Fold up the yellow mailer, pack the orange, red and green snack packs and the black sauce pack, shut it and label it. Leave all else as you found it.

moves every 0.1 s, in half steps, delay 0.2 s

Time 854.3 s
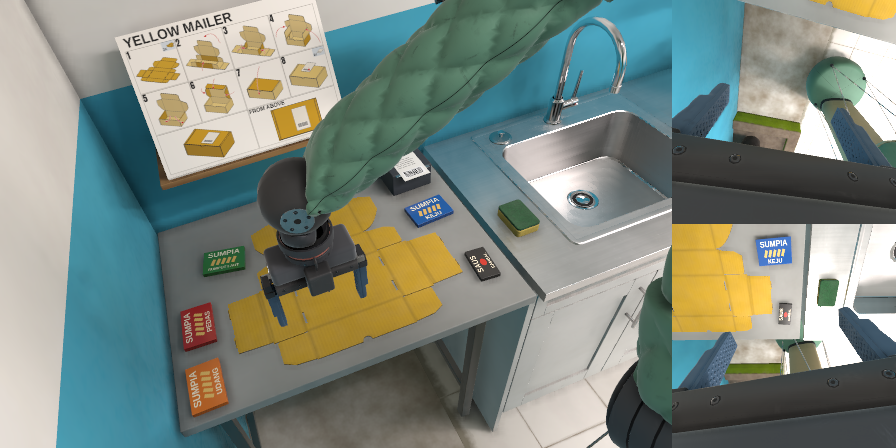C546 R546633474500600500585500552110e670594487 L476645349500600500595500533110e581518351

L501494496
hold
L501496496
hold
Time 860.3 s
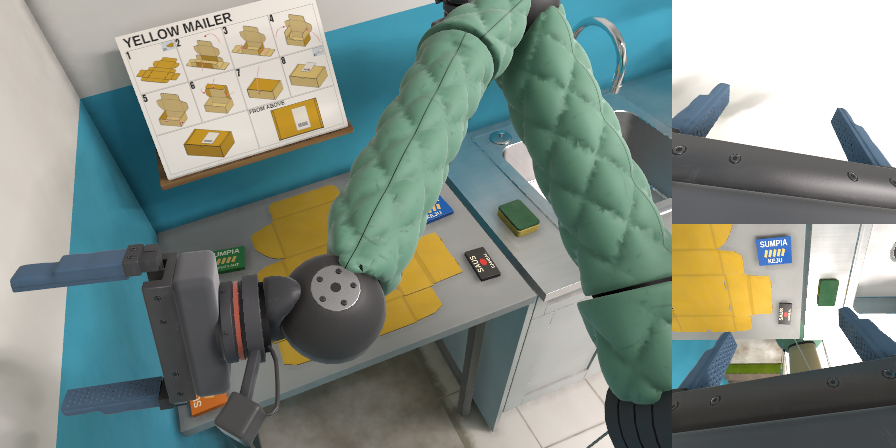C546 R546633474500600500585500552110e670594487 L433575298402487486507407535110e551572410

L499538540477520482500
L501522521488512489500
L502508506
hold
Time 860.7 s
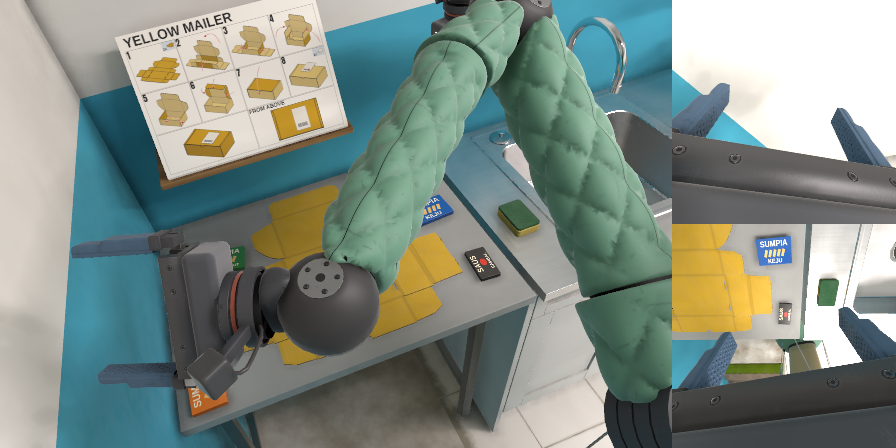C546 R546633474500600500585500552110e670594487 L431587311400504506500418557110e551577413

L501498497
hold
hold
hold
hold
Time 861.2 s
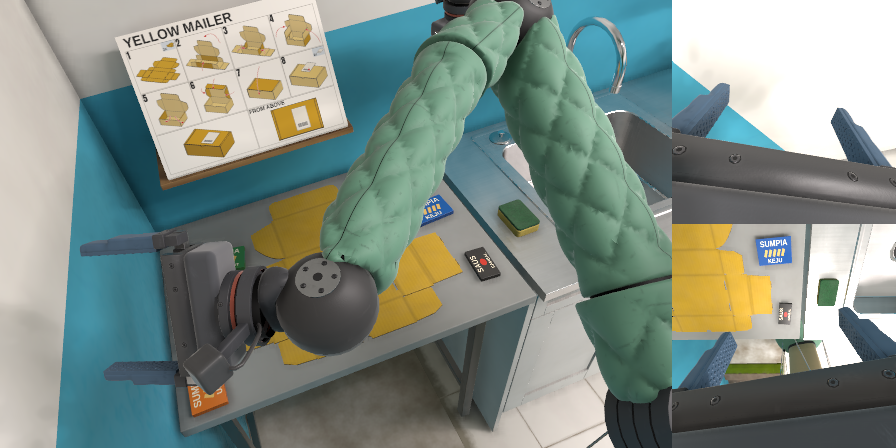C546 R546633474500600500585500552110e670594487 L431588313400506508500419558110e551577413

L499496496
hold
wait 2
Le497532516
Le480562528
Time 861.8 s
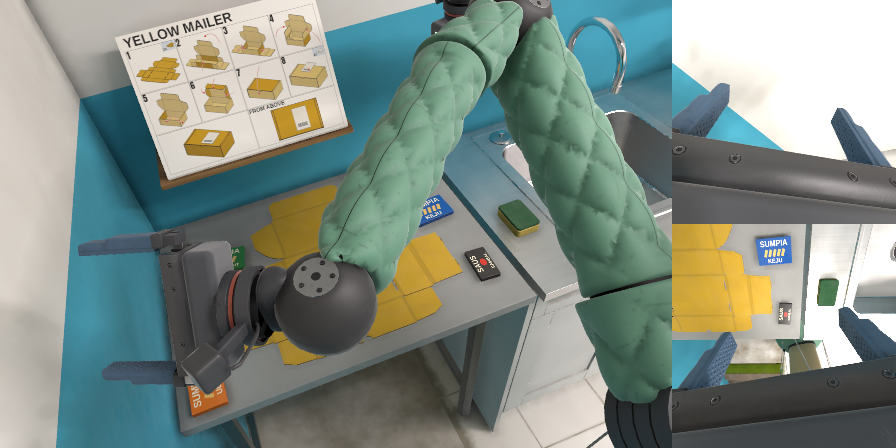C546 R546633474500600500585500552110e670594487 L431588313400506508500419558110e551577413

Le463588535
Le457598535
Le455600530
Le454602526
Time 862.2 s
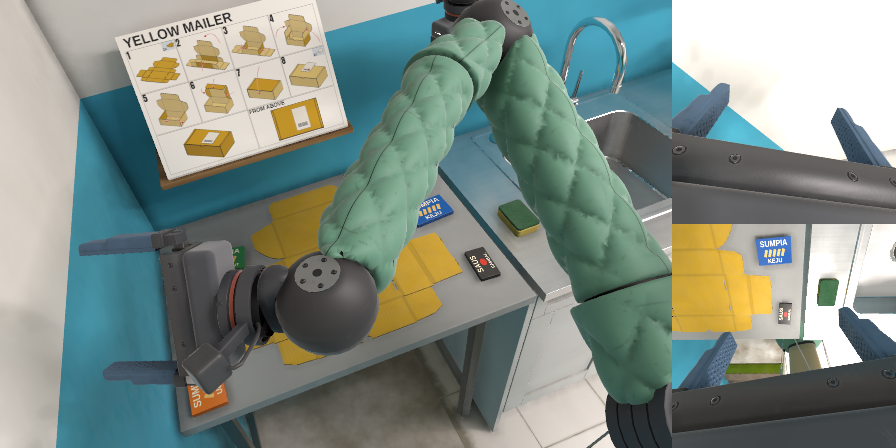C546 R546633474500600500585500552110e670594487 L431588313401506508500419558110e546585416

Le454604522
Le457602516
Le456606513
Le454608509
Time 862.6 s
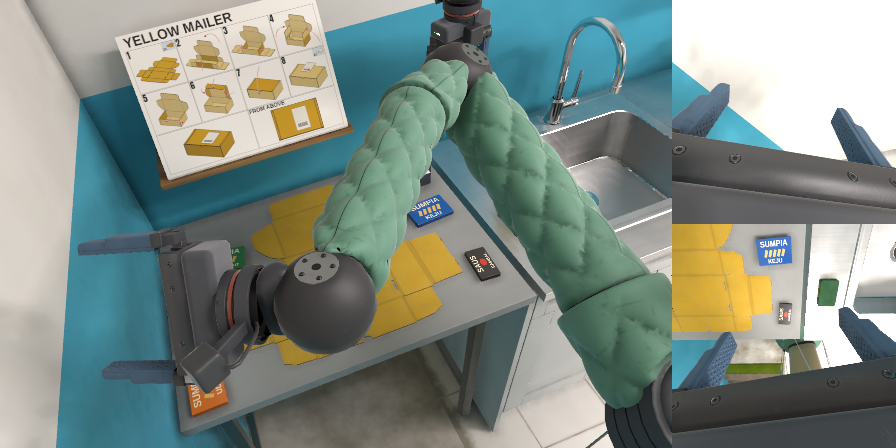C546 R545633474500600500585500552110e670594487 L431588313401506508500419558110e536601419

Le455608504
Le455606498
Le456606494
Le456604487
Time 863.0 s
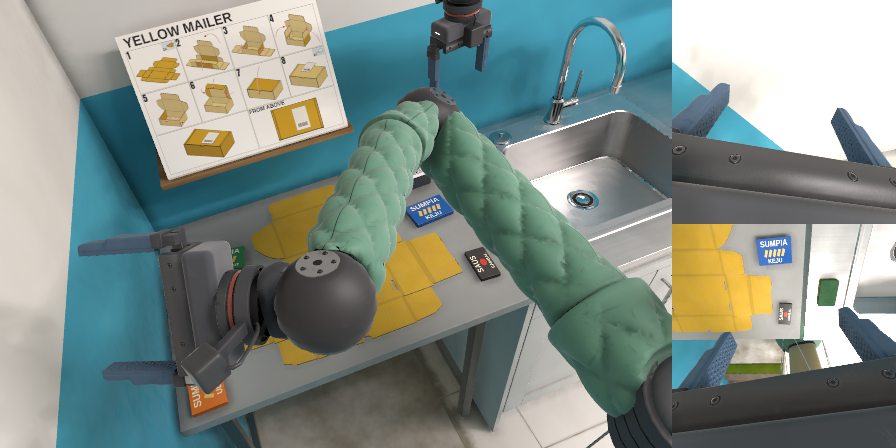C546 R546633474500600500585500552110e670594487 L431588313401506508500419558110e524620419

Le454606482
Le454608477
Le458604474
Le458604468
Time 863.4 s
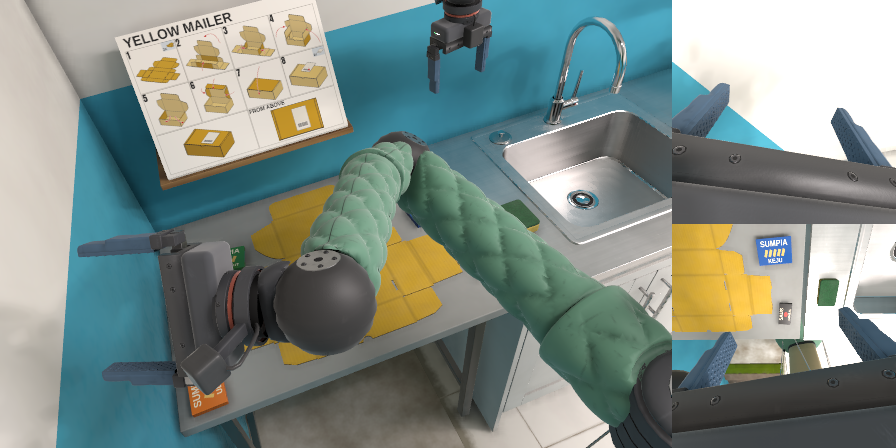C546 R545633474500600500585500552110e670594487 L431588313401506508500419558110e512637415

Le459602465
Le459598459
Le459596453
Le463592451
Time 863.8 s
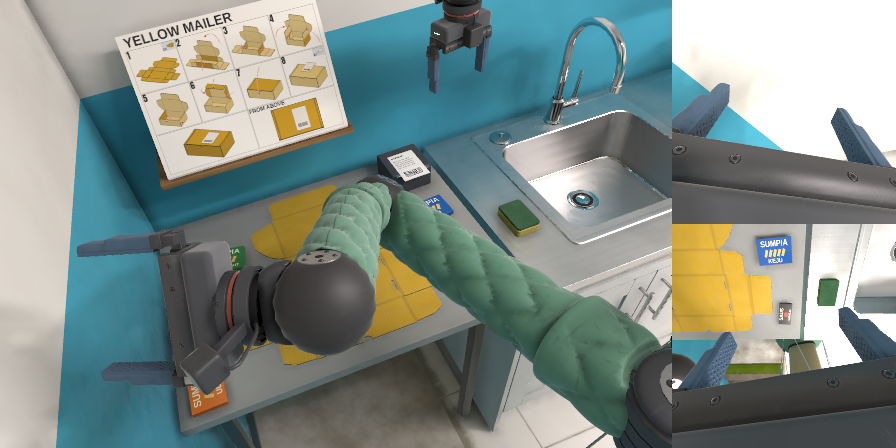C546 R545633474500600500585500552110e670594487 L431588313400506508500419558110e501654408

Le463590447
Le475572458
hold
hold
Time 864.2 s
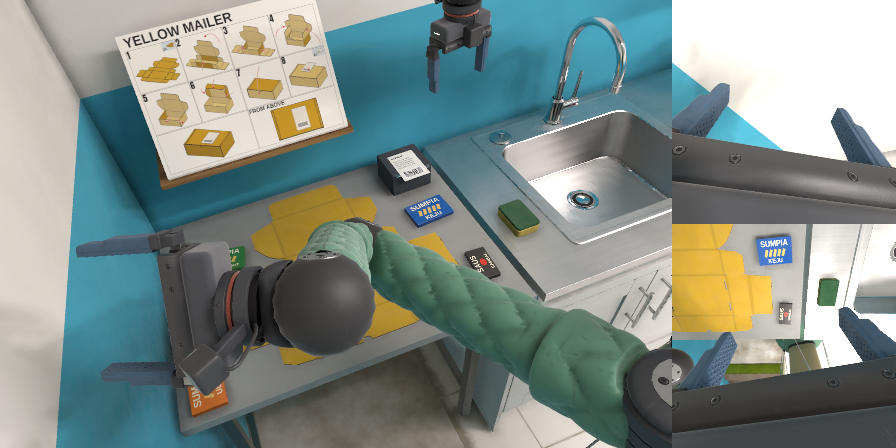C546 R545633473500600500585500552110e670594487 L431588312400506508500419558110e490669396

hold
hold
hold
Le508526497
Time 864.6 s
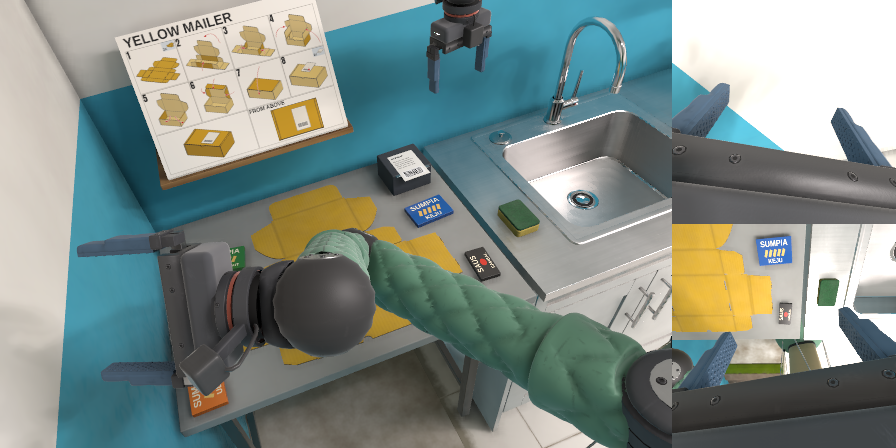C546 R545633474500600500585500552110e671594487 L431588312400506508500419558110e488673393

Le490550472
Le473574444
Le465582427
Le466578423
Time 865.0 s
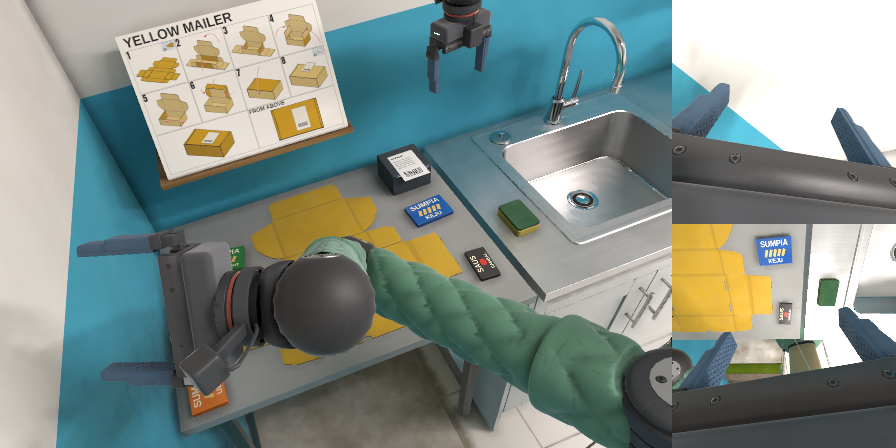C546 R545633474500600500585500552110e670594487 L431588312400506508500419558110e486675390

Le470572424
Le473568420
Le474564416
Le475560413
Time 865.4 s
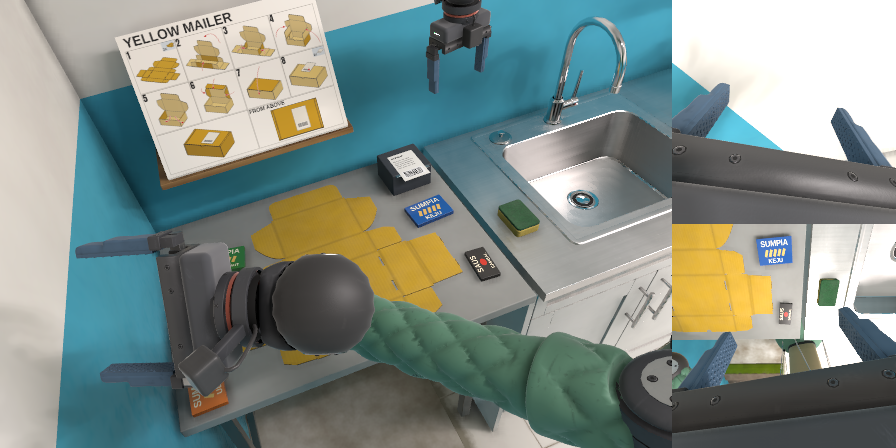C546 R545633473500600500585500552110e670594487 L431588312400506508500419558110e477688373

L504498499e477554413
Le478550410
Le482546409
Le483540406
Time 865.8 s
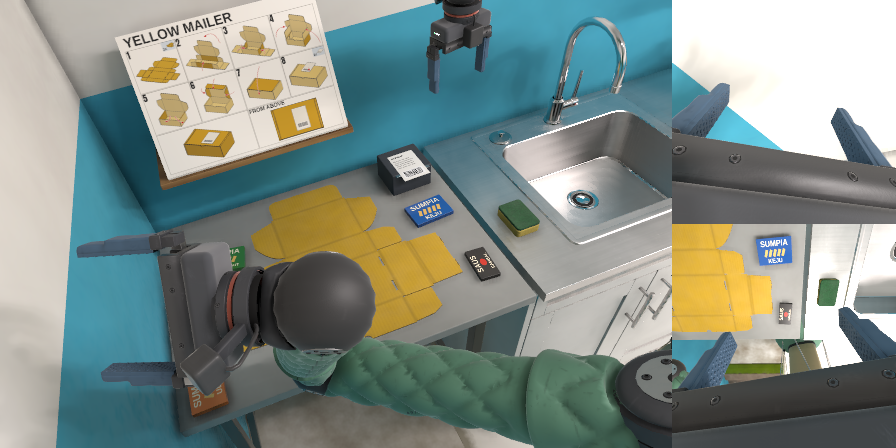C546 R545633474500600500585500552110e671594487 L431588312400506508500419558110e469697355

Le485536406
Le487532405
Le489526405
Le494520432
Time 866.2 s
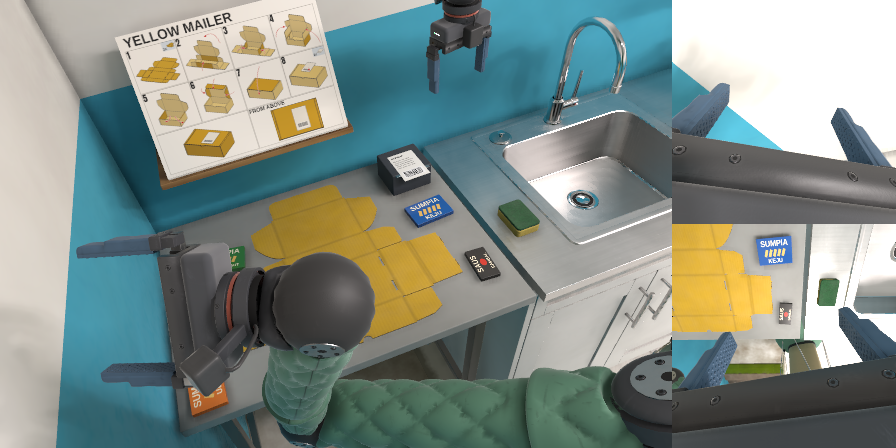C546 R545633473500600500585500552110e671594487 L431588312400506508500419558110e464703335

hold
hold
hold
R504498499
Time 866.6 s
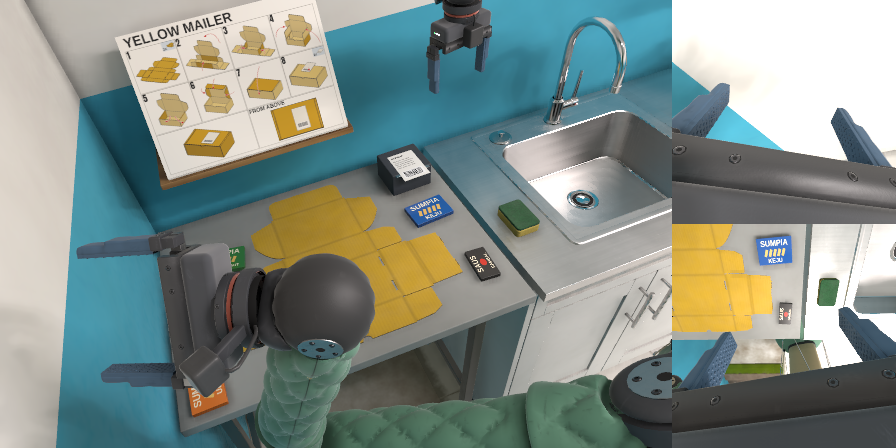C546 R545633473500600500585500552110e671594487 L431588312400506508500419558110e462705320

R502498493498500501500
R497500486496502501500
R493504479492504503500e484506501
R488508470489506504500e479504501
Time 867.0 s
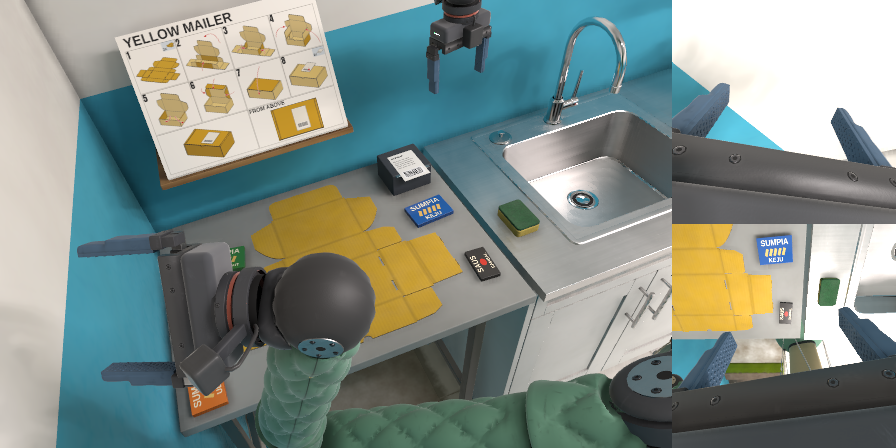C546 R545633473500600499585500552110e671594487 L431588312400506508500419558110e462705320

R485512461487508504500e477504499
R482516451483510506500e475510500
R478516440479512505500e473512501
R475514432474516504500e471512501
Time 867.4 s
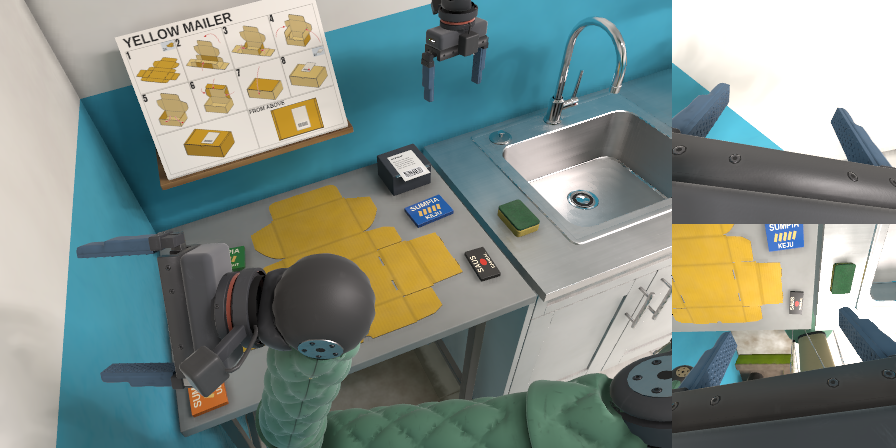C546 R542636466498600491588506548110e669594487 L431588312400506508500419558110e462705320

R471514425472518503500e468512500
R468514418467522503500e468512500
R468512411465524501500e464514499
R466510404460528499500e464514499
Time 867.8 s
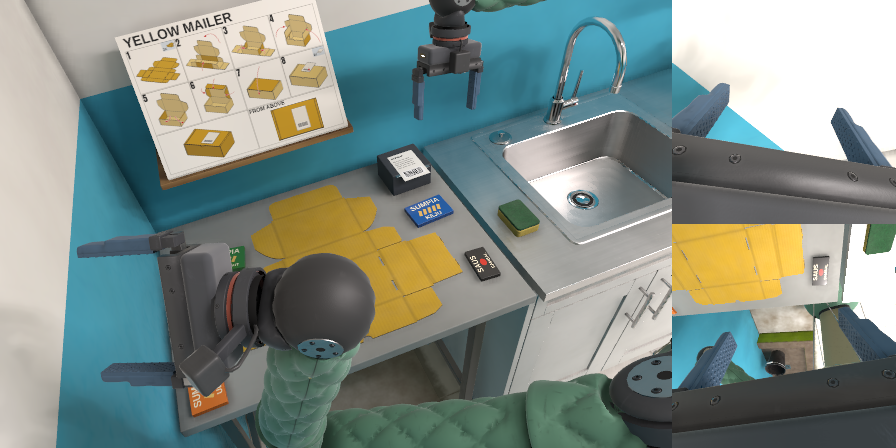C546 R536640452493596474592516535110e665595487 L431588312400506508500419558110e462705320

R464506400456532496500e462516500
R464502398453536492500e460516499
R461498395449538487500e460518499
R459494396446542484500e457520498
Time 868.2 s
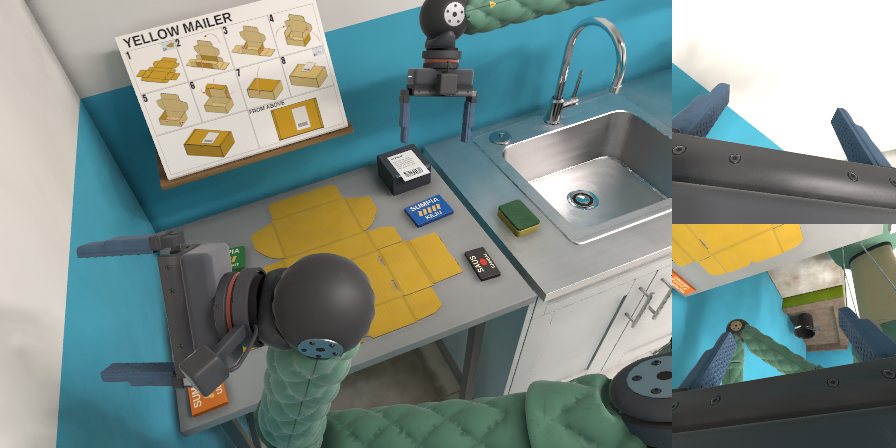C546 R528642433487585450597520510110e660595486 L431588312400506508500419558110e462705320

R456490399444546479500e454518496
R453488404442548473500e454520496
R451486409441550467500e453524497
R447488418439552461500e453526497
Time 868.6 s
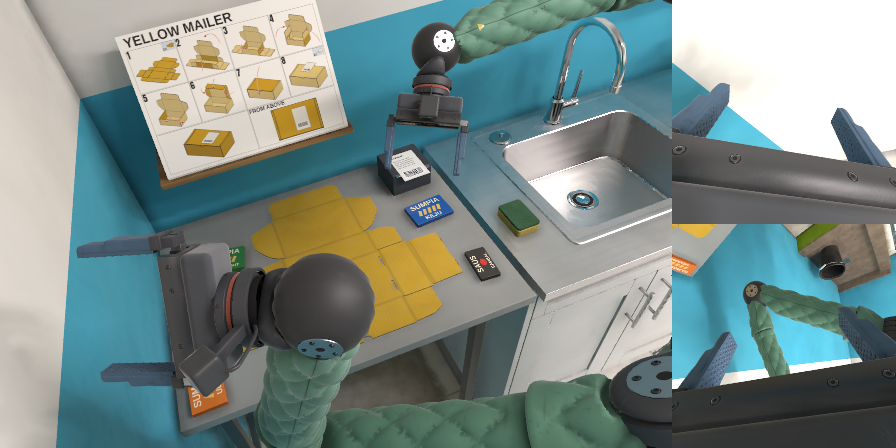C546 R519642412478565427597504475110e654596485 L431588312400506508500419558110e462705320

R444492426436554454500e452524495
R439496438437554449500e451524493
R437504449435556444500e451526493
R432512462436560441500e451528493
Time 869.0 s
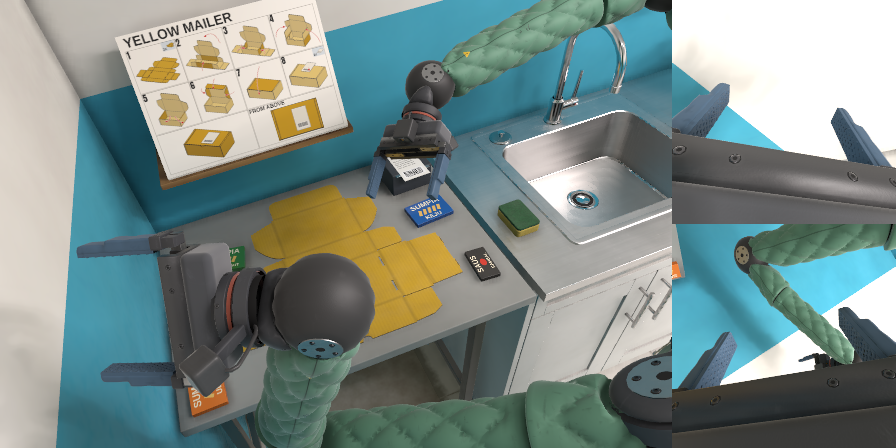C546 R509640398466542416581467451110e646598484 L431588312400506508500419558110e462705320

R427522476437562437500e449530492
R421532491439564436500e446532491
R420540508442566441500e448532490
R421548522447566444500e451536491
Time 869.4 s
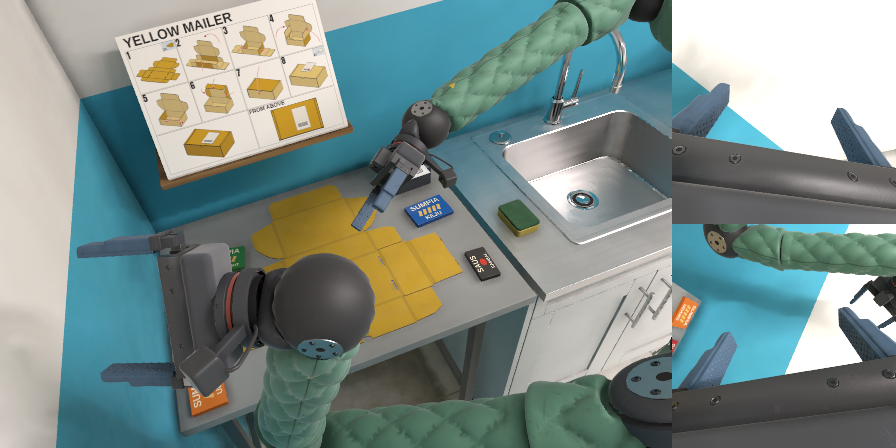C546 R494643389445523420534418453110e638601482 L431588312400506508500419558110e462705320

R425554534452566446500
R434554541459564453500
R445556544464562455500e454540490
R456564546466562456500e454540488
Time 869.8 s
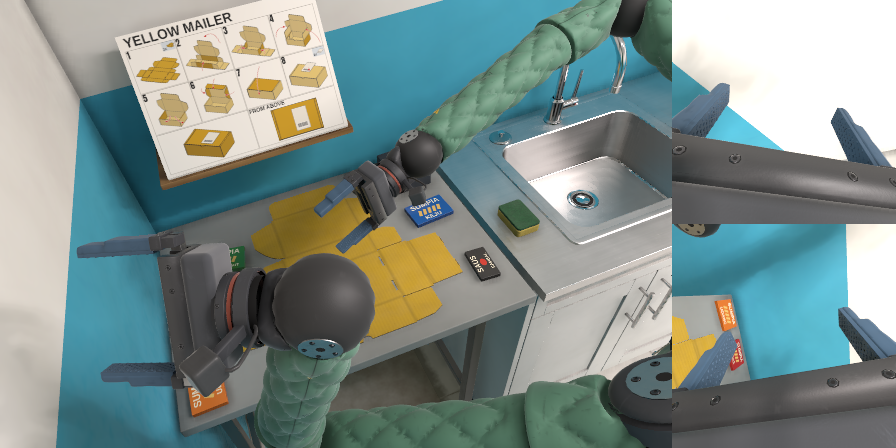C546 R475654394420526445476404490110e629607480 L431588312400506508500419558110e462705320

R468570542468560456500e453538486
R483572537472556454500e454532484
R494574534474554454500e456530483
R506578525474554454500e456528481
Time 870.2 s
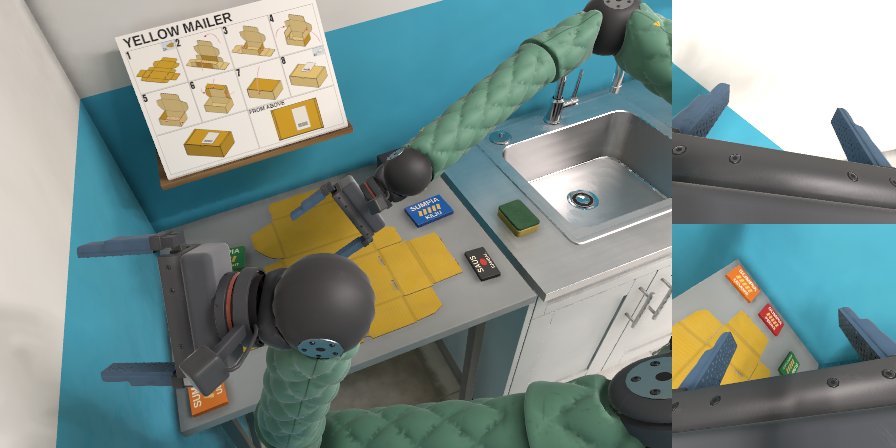C546 R467666402414540470452415523110e622614479 L431588312400506508500419558110e462705320

R519574519477552455500e458532482
R529572511480548454500e461534484
R538570506483546455500e460534482
R542562501485542456500e462530481
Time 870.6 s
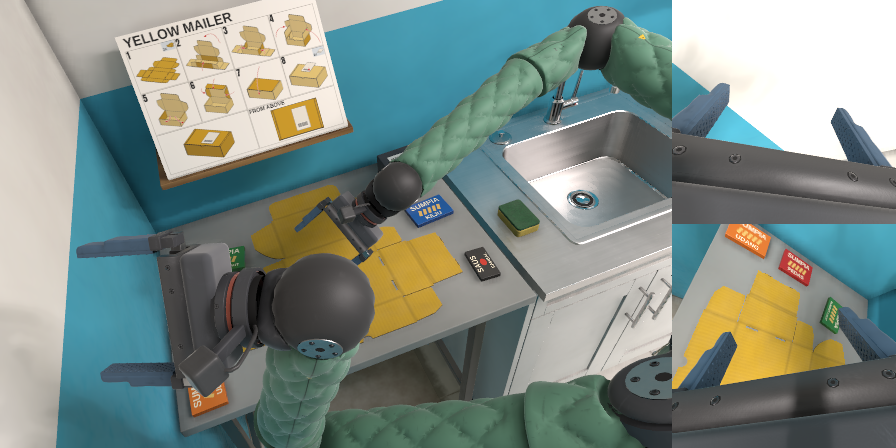C546 R468685408426567493444444560110e615620476 L431588312400506508500419558110e462705320

R549558494486540458500e465534482
R552548491489536460500e467534484
R555544488491532461500e470536485
R554536486492528463500e469532483
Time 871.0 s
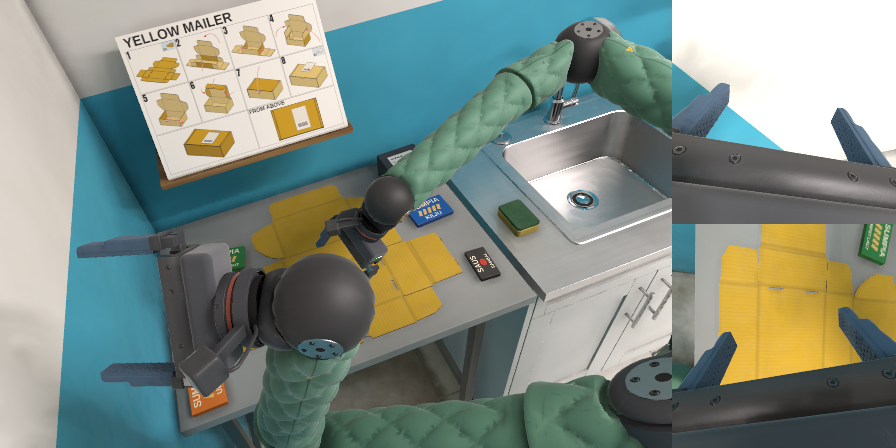C546 R476698408449586503451468581110e609625474 L431588312400506508500419558110e461705320

R552530485494526464500e468530481
R550522485496524468500e471526482
R549518482496520470500e473526484
R544512485497516473500e476524485
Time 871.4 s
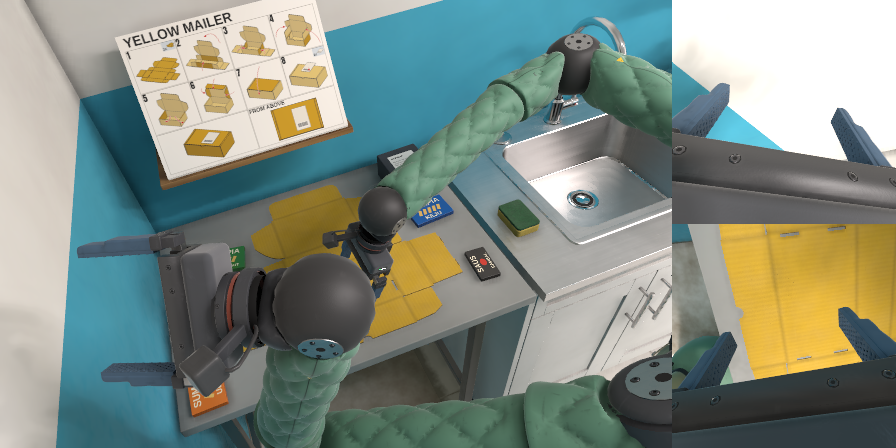C546 R486705405474596506462484591110e605630472 L431588312400506508500419558110e461705320

R540508487498514475500e478524486
R536504488499514479500e478522486
R532504487500510481500e481520487
R526502489501508485500e484516489
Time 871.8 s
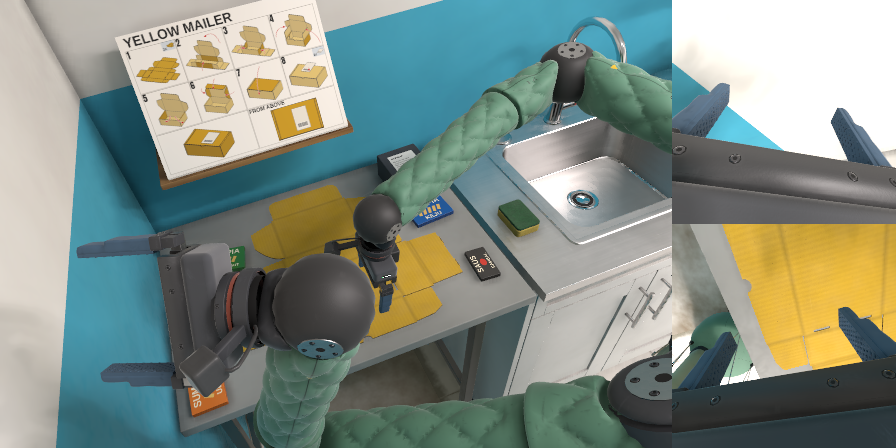C546 R495708403493600507471492595110e602633470 L431588312400506508500419558110e461705320

R520500491501506489500e484518489
R515498495499504492500
R509498497
hold
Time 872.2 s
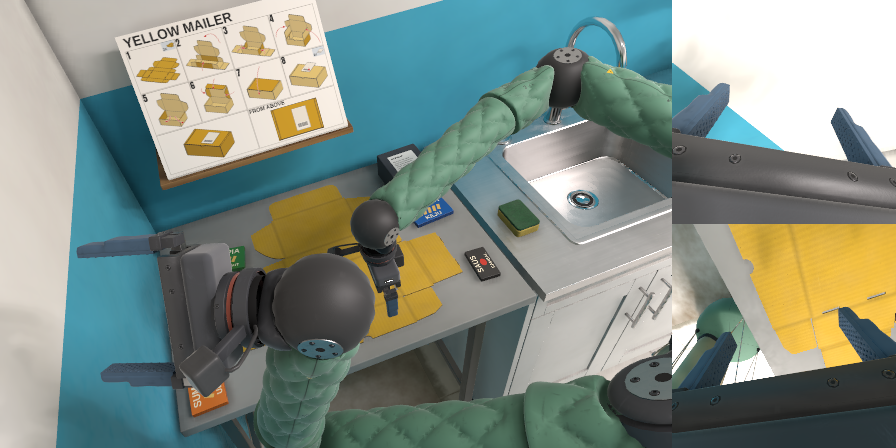C546 R499709401503600507476494597110e600635469 L431588312400506508500419558110e462705320

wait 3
R504496501
R506494500
hold
hold
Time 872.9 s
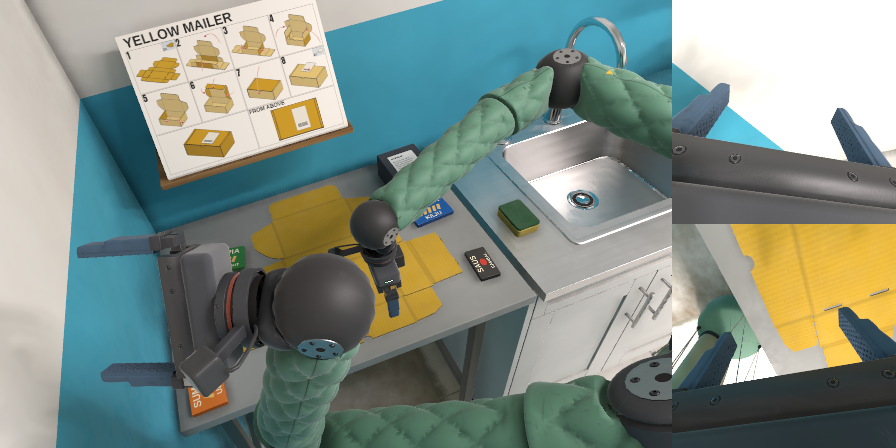C546 R499709401504600507476495597110e600635468 L431588312400506508500419558110e461705320

hold
L507516534490510495500
L510538573480520492500
L511554602473528488500e532550513
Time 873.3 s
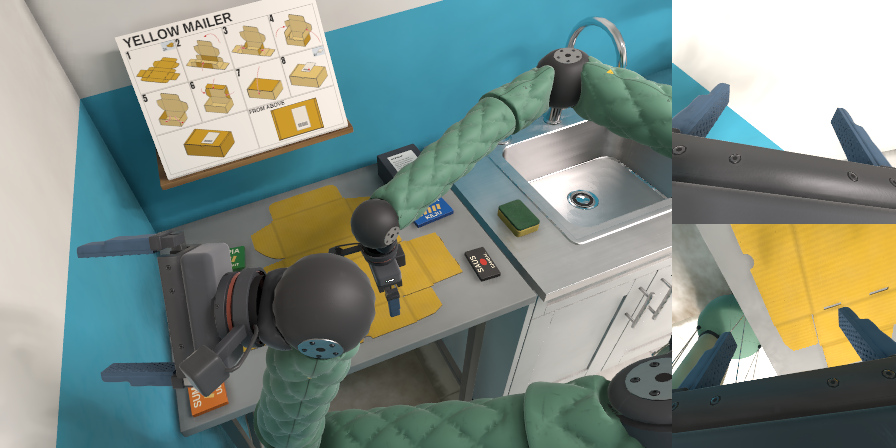C546 R500709401504600507476495597110e601635469 L431588313401506509500419559110e461705320

L511560614468532487500
L512564616468532485500
L512566618467534484500e530544513
L512562616470534485500e513532462
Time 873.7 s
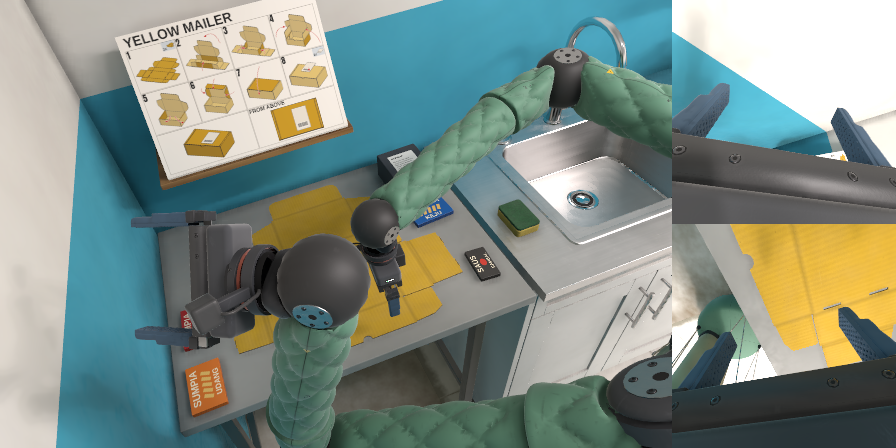C546 R500709401504600507476495597110e601635469 L432600334405518525507432573110e466711323

L512560612470532485500e496518419
L512568610468534485500e491510410
L513570609467536484500e494504437
L515578609466536482500e496502455
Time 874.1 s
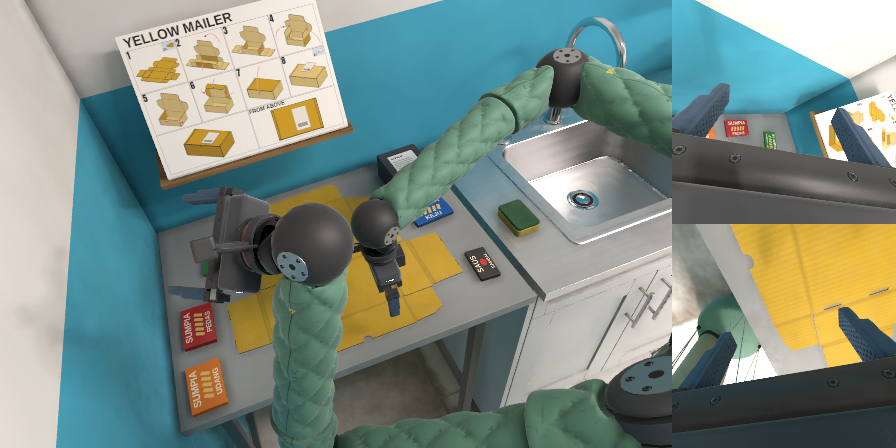C546 R500709401504600507476495597110e600635469 L433614358415535540518449584110e467716316

L519580607465538482500e487484435
L523588600463540483500e473460399
L522592592463542483500e464432379
L525600582462542481500e461412384
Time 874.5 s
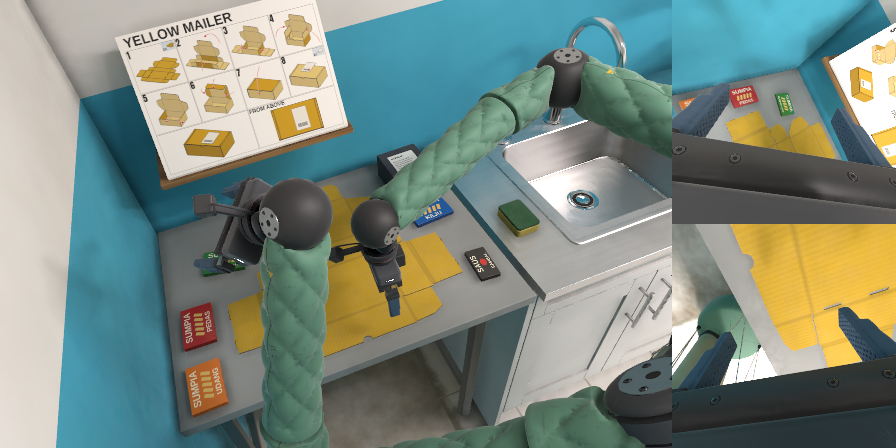C546 R500709401504600507476495597110e601635469 L436631381432555548535467588110e465714304

L527606580459544480500e459394404
L529606575459542480500e463396434
L529610575459544478500e472420478
L529608573459542480500e484464533
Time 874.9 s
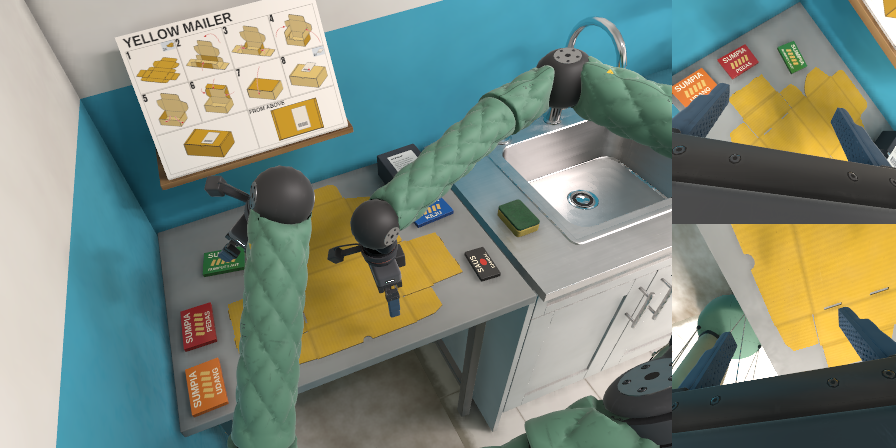C546 R500709400504600507476494597110e601635469 L440653398454576546557486581110e457696282

R504498499500500500490 L528608571461542479500e490490558
R504504499 L530612570459542480500e489490569
R504512499500500500487 L532610563462540481500e493494572
R506520498 L539612559465538484500e495496573
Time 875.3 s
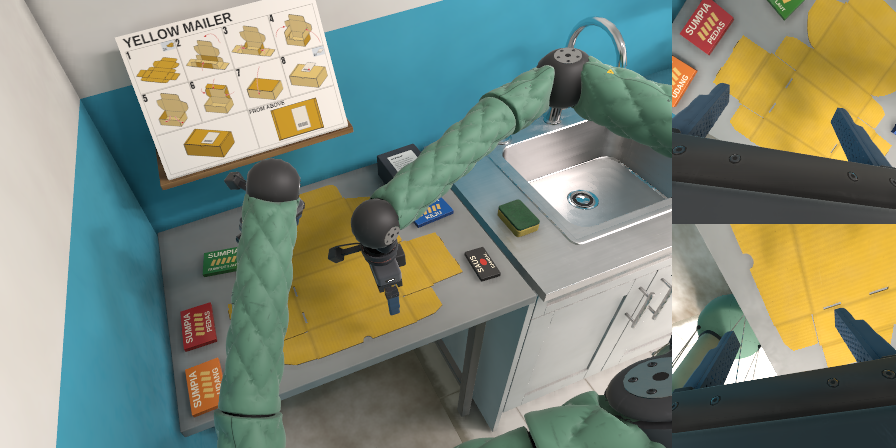C546 R500709401504600507476495597100e601635469 L445676413478593531577497564110e452685284

R506520498501500502490 L545612552470534485500e504512575
R506518498 L551612540473528488500e505510564
R504518499500500500490 L558612529478522491500e506516551
R504520499 L549592520485516492500e509522539
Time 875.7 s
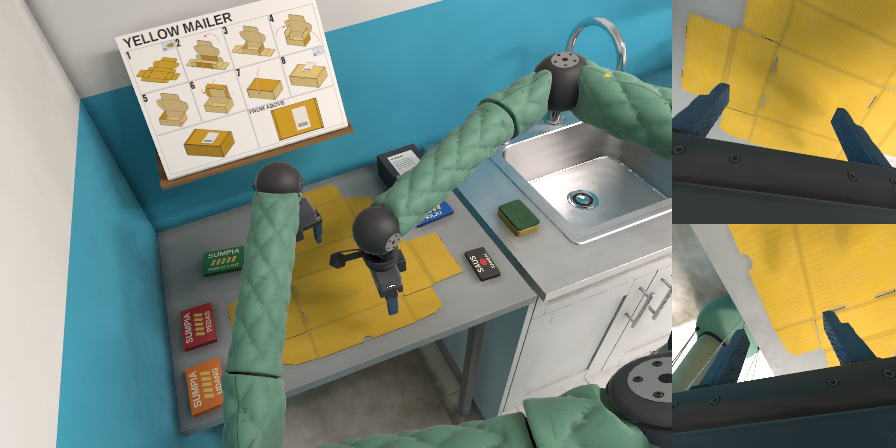C546 R500714401504600507476494597079e600637469 L453700425495599510591500542110e451684298

R504520499 L538566513490510495500
L521532506495506497500
R504502499
L504498499
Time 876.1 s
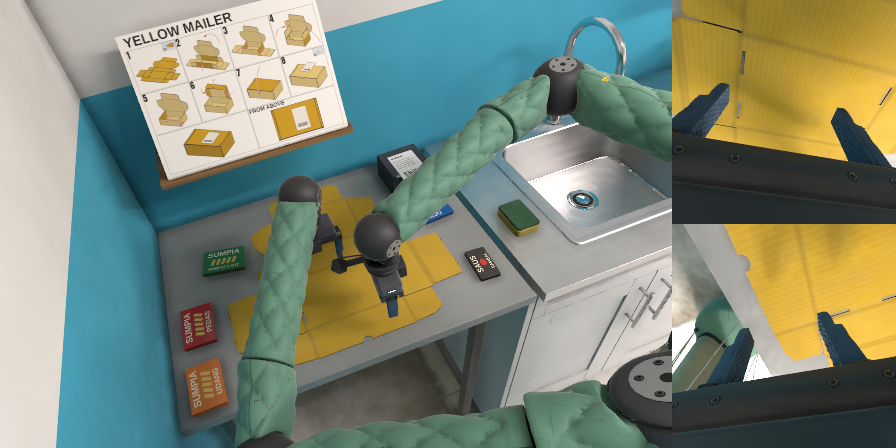C546 R500718401504600507476494597069e600640469 L461717429500600500594500533110e452687305

hold
L504496499
R503498501
hold
R503498501 L504494501
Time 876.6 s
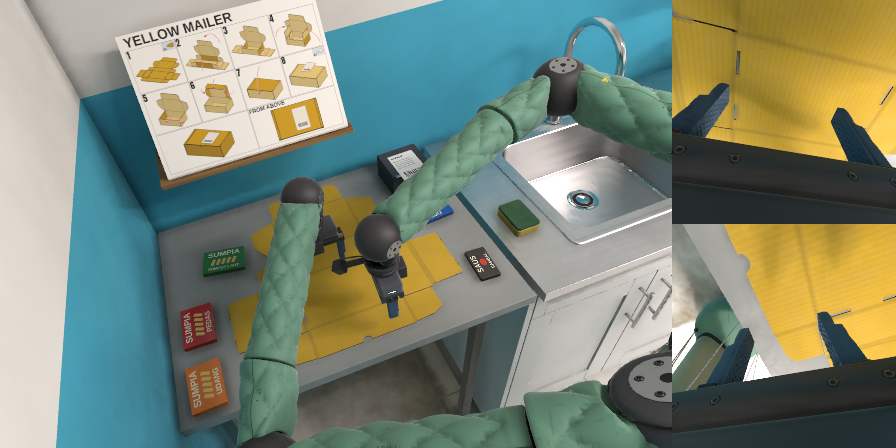C546 R501718401504600507476494597069e600640469 L462719429500600500595500532110e452688306

hold
hold
hold
R504528499501500502500 L504538499
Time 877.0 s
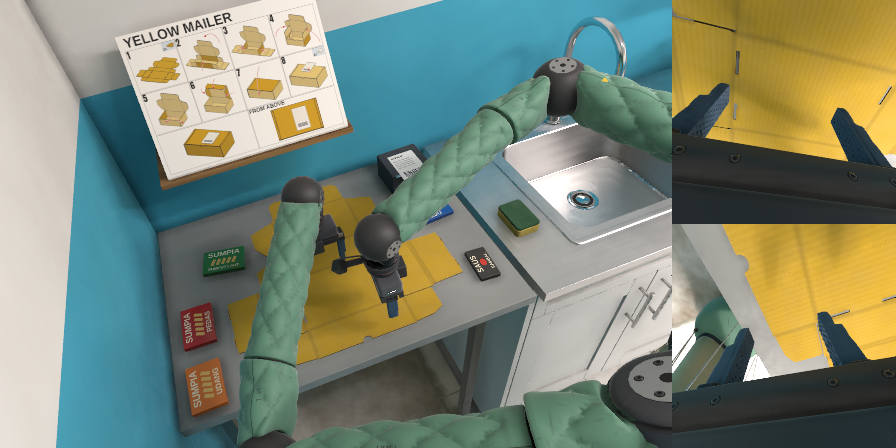C546 R500718401504600507476494597069e600640469 L462719429500600500595500532110e453688306

R506558498 L506578498
R508574497 L506590498
R506570498 L504568499
R506556498e491538491 L504548499499498504500
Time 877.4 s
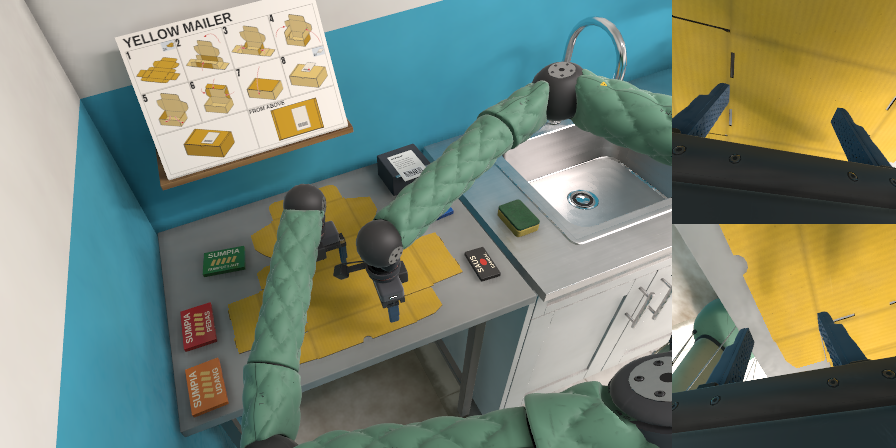C546 R501724401504600507476494597069e600644469 L463726429500600500595500532110e454691305

R504536501e488524489 L506536498498500507500
R501516504 L504518499500500506500
R499506509501500502500
R496500514500500506500
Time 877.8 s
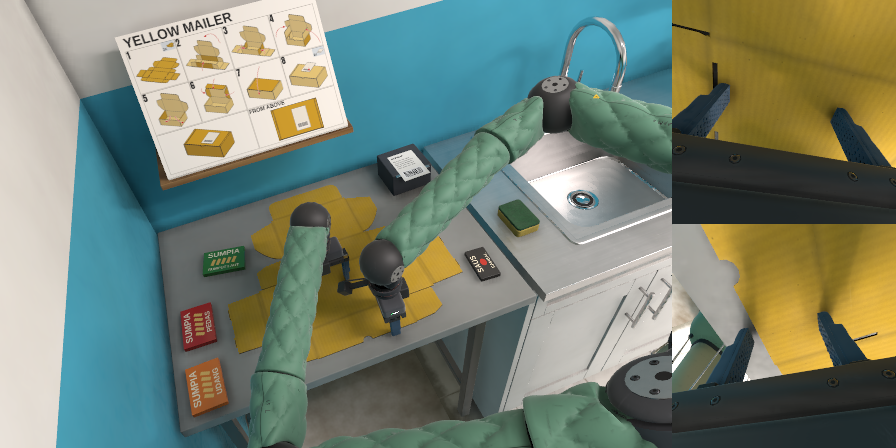C546 R501736401504600507476494597069e600650468 L463737429499600499595501532109e455694304

R496500518499500511500
R498496513498500513500
R499494509497500516500
R498492507499500515500
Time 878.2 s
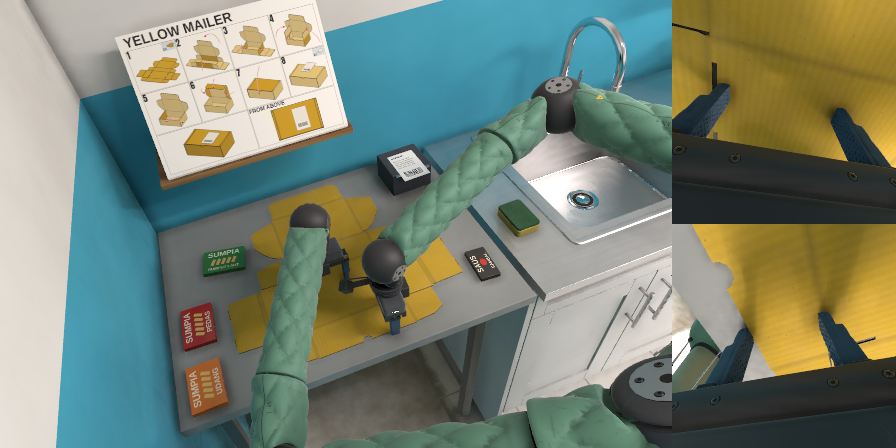C546 R501737402500600506476494597072e602651469 L463737429500600501595500533109e455695304

R500490506499498515500
R495488504499488515500
R493484504501478516500
R494470508508480516500
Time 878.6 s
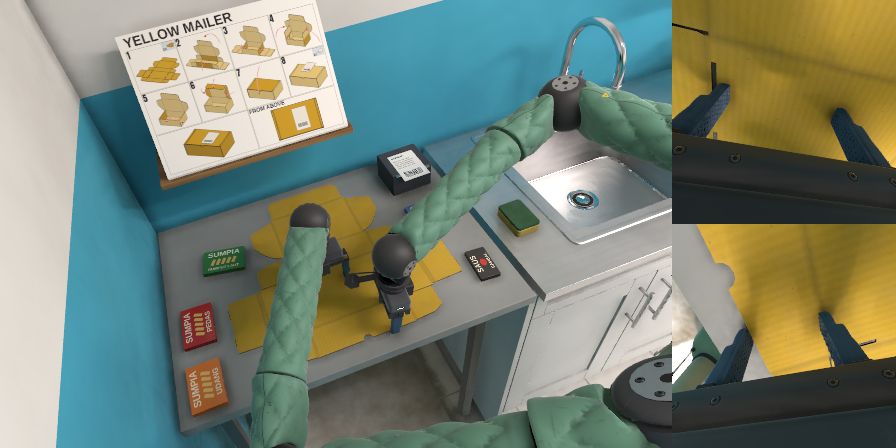C546 R501737403490599503475494597071e606653473 L463737429500600501594500533109e455695304

R496454512514490516500
R496444514518498511500e493450498
R493438523524502502500
R491444535527508493500
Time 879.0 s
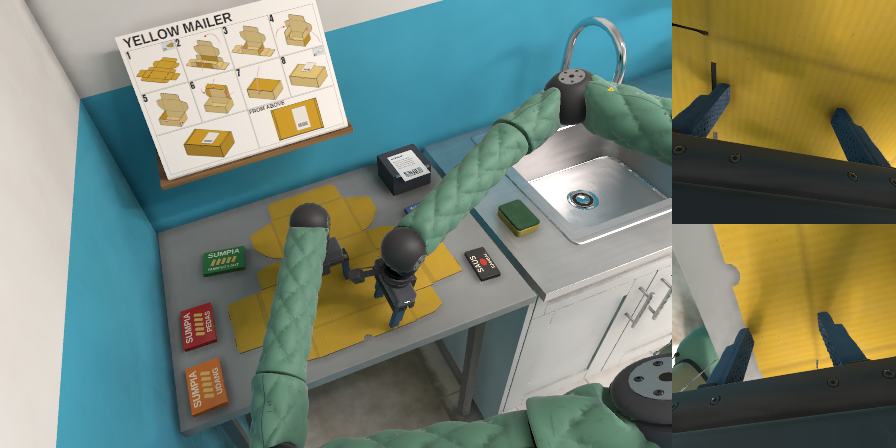C546 R499732404479598505465487593069e609650475 L463737429500600500594500533109e455695304

R489454544525512487500
R487466555525512485500
R484480558521508489500
R483492563520506496500e477478480
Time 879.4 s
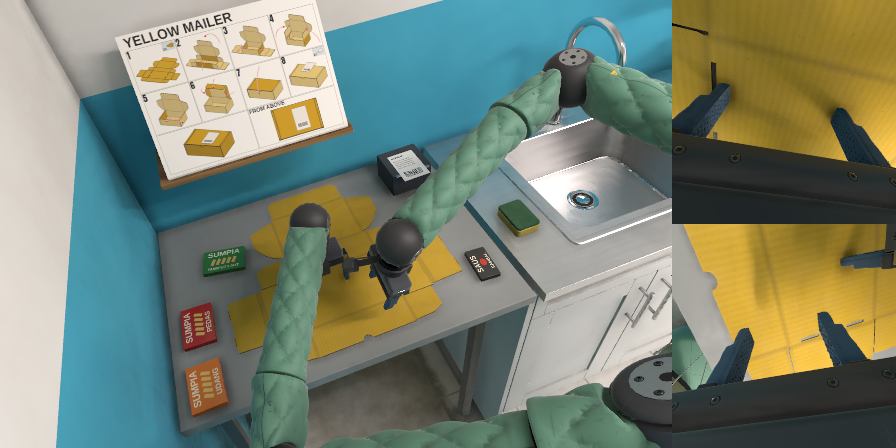C546 R497721411482596523468472591069e605637472 L463737429500600501594500533109e455695304

R483500563520502502500
R484508554518500504500
R489516542515500506500
R495512523
